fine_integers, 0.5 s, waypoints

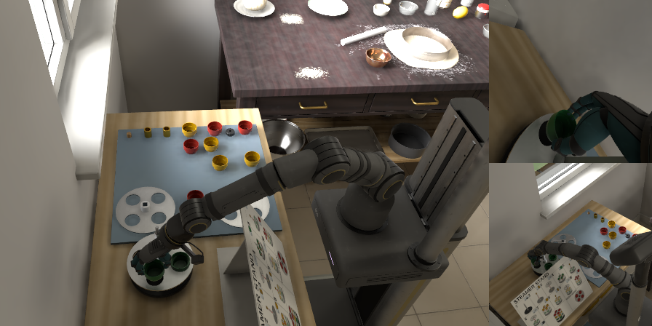R 651 118 105, 1 -9 -100, 99 14 -1, 45, tips 13 10 104, 18 67 105, 4 67 106. Base. Camera 587 709 1095, -16 -68 -72, -99 15 8
65083,11841,10510,20227,23188,-955,4458,1304,973,10435,1768,6732,10519,362,6651,10552,0,0,0

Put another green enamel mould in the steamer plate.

65137,11475,7534,20250,23218,-850,2977,1318,2463,10239,1761,5837,10448,396,6050,10437,-1,-1,0
